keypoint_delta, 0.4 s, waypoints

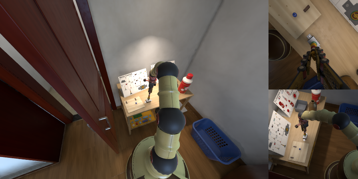R 188 809 702, 0 100 -1, 29 1 96, 11. Camera 1002, 0 74 68, 100 0 0

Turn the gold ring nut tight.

R499500499485500467521500538
